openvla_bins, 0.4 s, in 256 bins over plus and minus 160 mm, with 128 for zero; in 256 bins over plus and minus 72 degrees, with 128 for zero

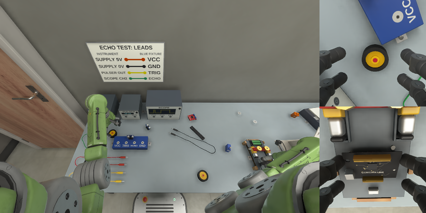R 602 321 684, 0 62 79, 100 0 0, 65, tips 19 -41 146, 18 40 146, -18 47 147, -18 -47 147. L -297 138 782, 0 62 79, -50 68 -54, 67, tips 19 42 146, 18 -41 147, -18 -42 147, -18 42 147. Base. Head 0 52. Camera 1598, 0 -62 -79

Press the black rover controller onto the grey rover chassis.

129 130 133 128 128 128 102 128 128 128 128 128 128 128 128 128 128 128 128 128 128 128 128 128 128 136 128 128 128 128 128 128 128 128 128 128 128 128 128 128 128 128 128
